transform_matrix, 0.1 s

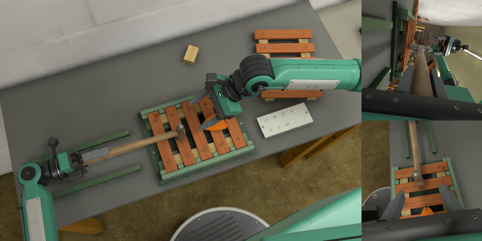R 481 -70 169, 10 65 -75, 99 -14 0, 68. L 516 209 96, -14 -99 1, 0 1 100, 32. Base. Camera 198 131 1060, 30 -16 -94, -45 -89 0
right matrix: 0.103 0.990 0.097 0.481 0.746 -0.141 0.651 -0.070 0.658 0.005 -0.753 0.169; gripper: 0.068
left matrix: 0.990 0.001 -0.141 0.516 -0.141 0.010 -0.990 0.209 0.001 1.000 0.010 0.096; gripper: 0.032
base: 0.000 0.000 0.000

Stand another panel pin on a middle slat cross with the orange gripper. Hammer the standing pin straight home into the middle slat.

right matrix: 0.096 0.991 0.090 0.474 0.726 -0.132 0.675 -0.112 0.681 0.000 -0.732 0.139
left matrix: 0.990 0.002 -0.141 0.516 -0.141 0.021 -0.990 0.208 0.001 1.000 0.021 0.107; gripper: 0.000
